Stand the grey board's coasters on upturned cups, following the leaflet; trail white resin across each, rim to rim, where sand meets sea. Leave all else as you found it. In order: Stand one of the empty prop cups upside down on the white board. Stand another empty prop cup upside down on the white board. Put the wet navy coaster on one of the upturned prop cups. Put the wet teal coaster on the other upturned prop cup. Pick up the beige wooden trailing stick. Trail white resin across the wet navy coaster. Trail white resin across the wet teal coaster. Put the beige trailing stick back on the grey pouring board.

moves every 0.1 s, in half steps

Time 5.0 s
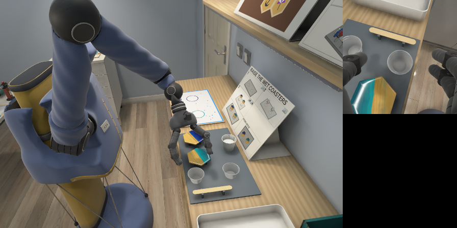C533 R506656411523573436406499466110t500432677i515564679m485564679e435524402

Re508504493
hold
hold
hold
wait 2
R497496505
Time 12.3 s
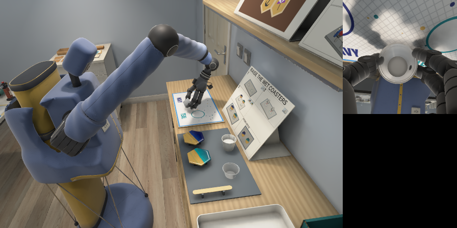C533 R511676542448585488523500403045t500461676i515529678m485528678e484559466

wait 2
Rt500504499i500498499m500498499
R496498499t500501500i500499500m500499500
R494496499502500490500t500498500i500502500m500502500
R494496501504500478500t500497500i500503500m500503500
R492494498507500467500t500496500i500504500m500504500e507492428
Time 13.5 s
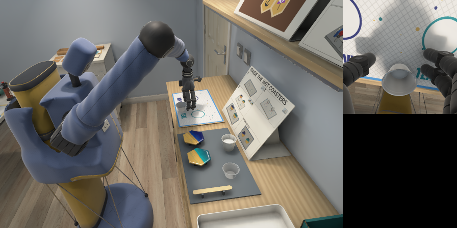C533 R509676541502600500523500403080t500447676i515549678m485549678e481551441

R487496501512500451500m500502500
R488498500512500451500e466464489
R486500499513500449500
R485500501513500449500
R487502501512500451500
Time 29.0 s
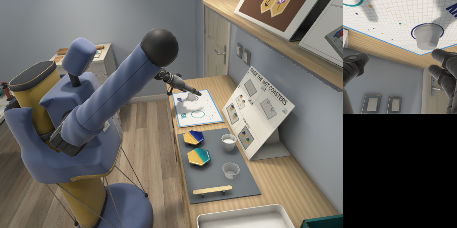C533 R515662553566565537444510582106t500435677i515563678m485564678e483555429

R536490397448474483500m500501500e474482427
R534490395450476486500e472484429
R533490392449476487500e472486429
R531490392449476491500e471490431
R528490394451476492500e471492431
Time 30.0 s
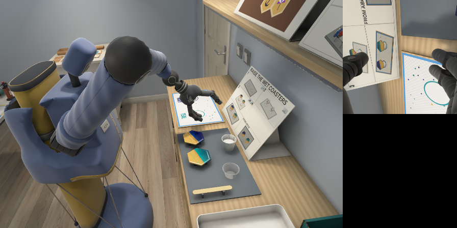C533 R533657488567574504426567499107t500434677i515564678m485565678e466549390

R517490389453476500500e466502440
R513492390454476503500e465504442
R511490388452474504500e465504442
R509490389452474504500e466506446
R507490389452476506500e466508446
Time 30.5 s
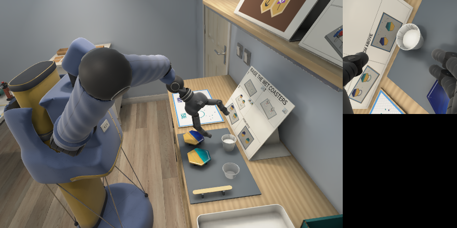C533 R536655456566574488430554453107t500434677i515564678m485565678e455550373

R502490390453476509500e464510450
R501490388453474511500e462510447
R497490387452474513500e462510449
R493490388452474513500e463512453
R494492392452476513500e464510458
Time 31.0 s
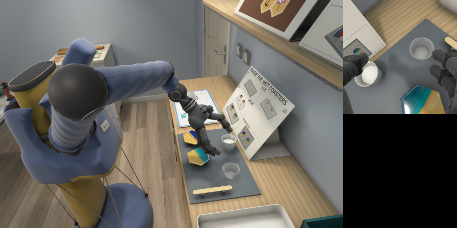C533 R535653424562573472444517419108t500434677i515564678m485565678e443552358

R498512412461480512500e471496482
R503530437472486508500e486492497
R505532466485494503500e504504499
R504526489e515512497
R500514498
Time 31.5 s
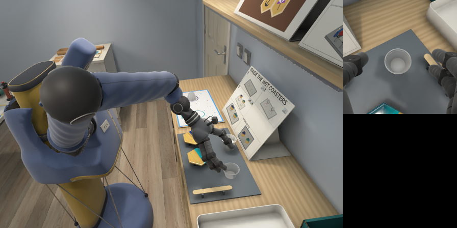C533 R537660411561571465451500413108t500434677i515564678m485565678e440553356

hold
hold
hold
hold
hold
R504508501t500509500i500492500m500492500
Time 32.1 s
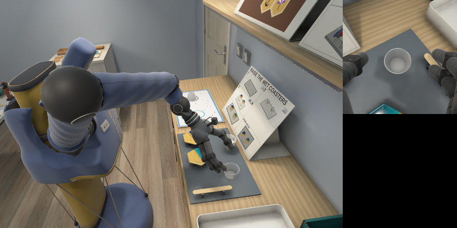C533 R537661411561571465450500413107t500434677i515564678m485564678e441553356

R508522502t500513500i500489500m500488500
R513540499i500489500m500488500
R515550497i500488500m500488500
R513550497t500503500i500488500m500488500e531528498
R511544498t500503500i500488500m500488500
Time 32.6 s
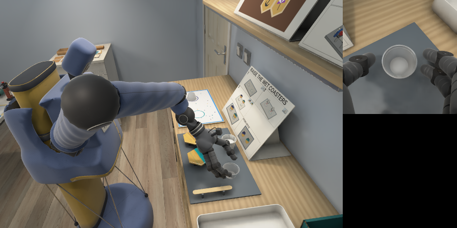C533 R540672410561571465450500413079t500447677i515548678m485548678e449558356

R506532499t500507500i500488500m500488500
R502524498t500511500i500488500m500488500
R500512500t500512500i500488500m500488500
R500502502t500512500i500488500m500488500
Rt500512500i500494500m500495500
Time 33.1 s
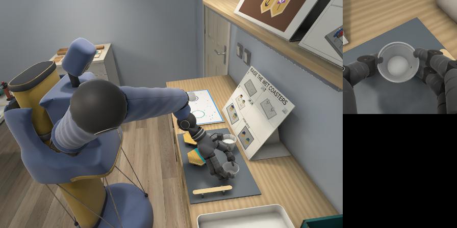C533 R542678410561571465450500413048t500460677i515531679m485530678e452561356

Rt500499500i500500499m500495500
Rt500503499i500496498m500498499
Rt500505498i500493498m500495498
Rt500510497i500492498m500495498
Rt500509498
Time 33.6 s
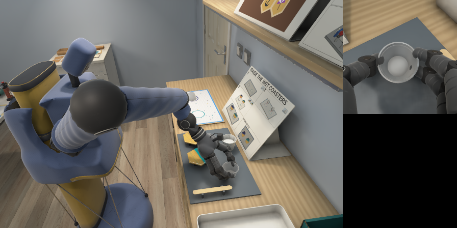C533 R542678410561571465450500413045t500462676i515530678m485529678e452561356

Rm500495499
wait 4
R498484502
R497470504
R496448511499498504500e476480499
R495432523498498508500e473468511
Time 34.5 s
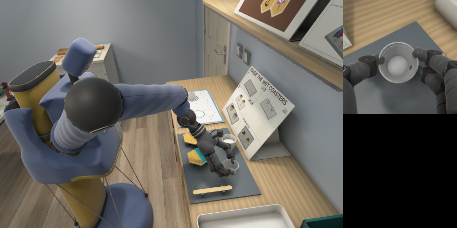C533 R542672410561572466451500413045t500462676i515530678m485529678e449558356

R491430553500498518500e487462532
R485442581500496529500e505458554
R483452601501492535500e520460570
R482462609502492539500e531466578
R479472610504492542500e537476579
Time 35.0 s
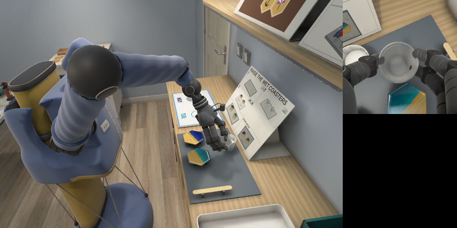C533 R538658432542585468457488411044t500462676i515530678m485529678e451546373

R479478610506490540500e541484578
R477484612508490539500e538482583
R475490611508490539500e527472597
R473496611508490539500e524476603
R473498611510490539500e522480603
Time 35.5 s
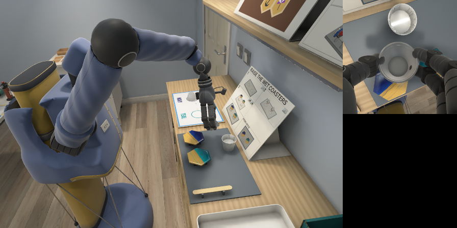C533 R531655462511596475471479406044t500462676i515530678m485529678e458539399

R471502610512490539500e532496592
R469504610513490537500
R469508610513488537500
R467512608515488538500
R465518609517490538500
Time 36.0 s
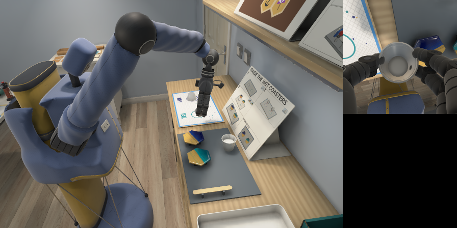C533 R522657492479597485489482402044t500462676i515530678m485529678e469541422

R464526607517492536500
R462532602517492534500
R461538598519492535500
R465544589518492532500
R473548572515494526500
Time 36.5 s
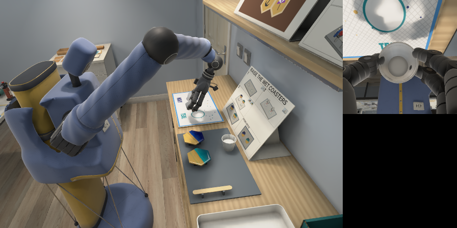C533 R512666519450586496501496400044t500462676i515530678m485529678e485556436

R480550547509498516500
R492552519505500507500
R497542504
R498524502
R498510502
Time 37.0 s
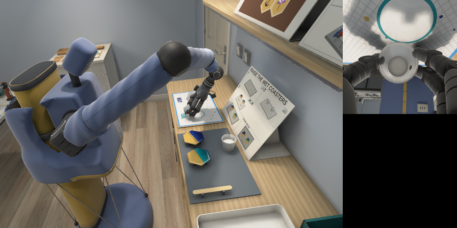C533 R509677525443582498502500400044t500462676i515530678m485529678e494568437

hold
hold
Rt500505499i500495499
Rt500502500i500498500m500498500
Rt500499500i500501500m500501500
Rt500498500i500502500m500502500
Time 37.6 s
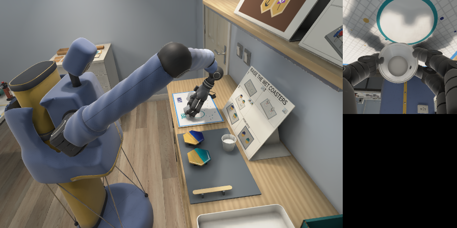C533 R509678525443582499502500400046t500461676i515530678m485529678e494568436

Rt500497500i500504500m500504500
R497498504500500498500t500496500i500505500m500505500
R495496503500500490500t500489500i500516500m500515500
R494496501500500480500t500487500i500520500m500518500
R490494500501500465500t500492500i500516500
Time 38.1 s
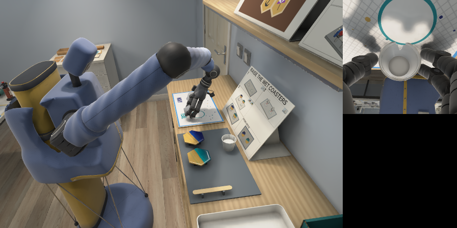C533 R509678525450587499502500400069t500451677i515544678m485542678e493567433

R487492501502500453500i500507500
R487492503500500449500i500501500
R487492503503500447500
R487492503503500447500m500501500e462456476
R487492503503502447500e459452491
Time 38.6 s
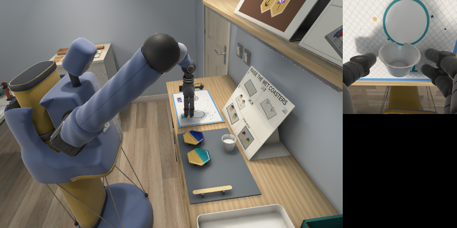C533 R507677525500600500503500400080t500448676i515551678m485550678e484557423

R487494503503502447500
R487498501500500449500
R487500503500500449500
R487500503501500447500
R485500501501500447500e460456575
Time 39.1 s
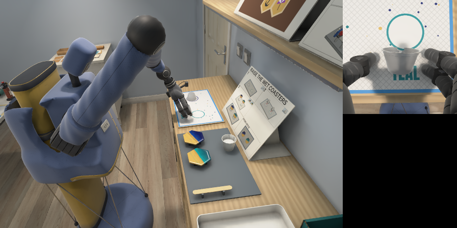C533 R506676525547588502503501400080t500448676i515551678m485550678e474545431

R485502503500500449500e456460601
R487502503500500449500
R489504502500500449500e468488643
R491502502500500459500e457488640
R493502503500500471500e438480624
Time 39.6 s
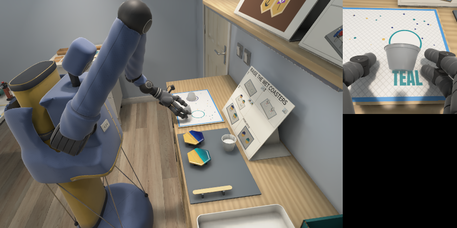C533 R504676526579561503504501400080t500448676i515551678m485550678e462537463

R494500501499500484500
hold
hold
hold
hold
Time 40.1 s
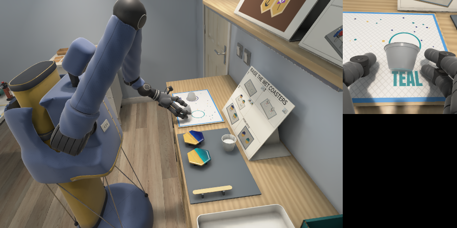C533 R504676526582558503504500400080t500448676i515551678m485550678e457535472

hold
R502502498498502500500t500508500i500491500m500492500
R507508497498504500500t500512500i500488500m500488500
R504506499t500512500i500488500m500488500
Rt500512500i500488500m500488500
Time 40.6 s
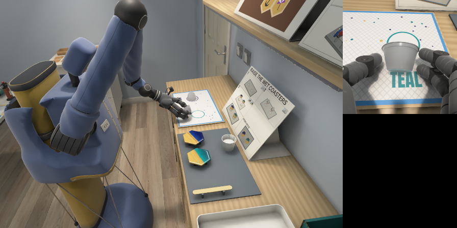C533 R505678525582558501502499400058t500459677i515540678m485540678e457536474

Rt500512500i500488500m500488500
Rt500512500i500488500m500488500
Rt500501500i500501500m500488500
Rt500502499i500498499m500499500
Rt500505498i500496498m500499499
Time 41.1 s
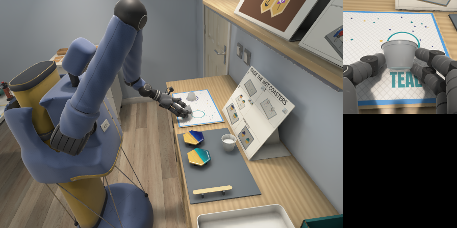C533 R505678525582558501502499400045t500465677i515534678m485530679e457536474

Rt500510497i500493498m500499498
Rt500510498i500493499m500497499
Rm500496499
hold
Rt500507498i500492498m500495499
hold
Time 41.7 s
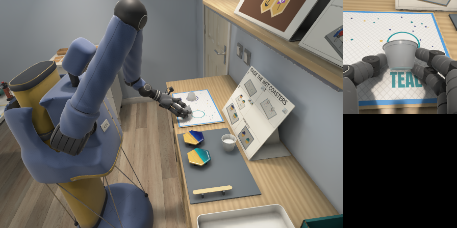C533 R505678525582558501502499400042t500468676i515534678m485531678e457536474

hold
R500486500508504500500e495492483
R504474501520512500500
R506472499536522503500
R511474498552532505500
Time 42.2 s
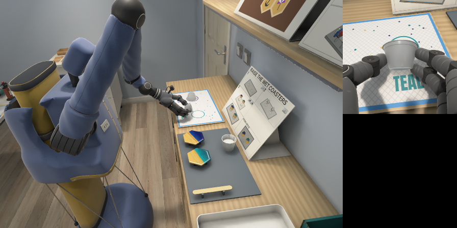C533 R506674525582558502496511401041t500468676i515534678m485530678e457534468

R513476497566542508500e515496436
R515478499576548508500e518498434
R515480499580550508500e522506435
R515486499580550510500e526510436
R515490497577550512500e527514440
